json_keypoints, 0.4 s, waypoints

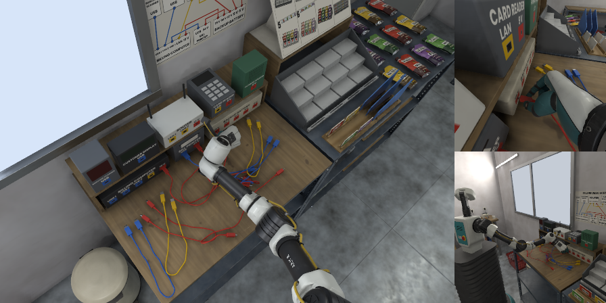R 456 -735 867, 45 -31 -84, -56 -83 1, 0, tips 14 36 124, 16 57 126, 7 45 63, -10 43 56, -22 41 51. Base. Camera 228 -53 1967, 14 -49 -86, -93 -35 5
{"arm": {"points": [401.9, -697.7, 967.2, 462.1, -726.5, 866.9, 450.7, -743.4, 867.0], "thumb": [14.4, 35.6, 124.2], "index": [15.9, 57.0, 125.7], "middle": [6.5, 45.0, 62.9], "ring": [-10.3, 42.7, 56.1], "little": [-21.9, 41.5, 51.0]}, "base": [0.0, 0.0, 0.000]}

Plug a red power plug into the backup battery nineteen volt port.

{"arm": {"points": [412.8, -697.1, 966.2, 473.4, -728.5, 867.0, 461.6, -745.0, 867.1], "thumb": [21.2, 69.7, 107.6], "index": [23.9, 22.0, 105.2], "middle": [6.5, 45.1, 62.8], "ring": [-9.8, 41.6, 56.2], "little": [-21.5, 41.4, 50.9]}, "base": [-0.1, 0.0, 0.000]}
